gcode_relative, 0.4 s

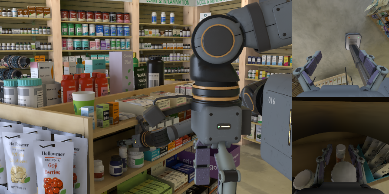R 497 -614 95, 55 -78 -29, -82 -58 0, 50. L 402 336 284, 0 0 -100, 0 -100 0, 106. Camera 539 775 506, -9 -98 -15, -100 9 0

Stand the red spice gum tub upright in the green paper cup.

T1 G91 G1 X-0.2 Y0.7 Z0.4 A0.0 B0.0 C0.0 S23.4
